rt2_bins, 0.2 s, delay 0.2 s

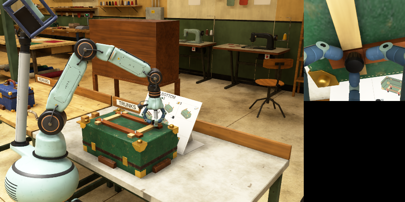R 356 -305 185, 0 0 -100, 66 75 0, 39, tips 0 -27 133, 23 14 133, -24 14 133. Base. Camera -726 -1255 774, 71 63 -31, 66 -75 -1

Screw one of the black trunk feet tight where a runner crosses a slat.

0 128 128 128 128 128 213 186 128 128 128 128 128 128 128 128 128 128 128 128
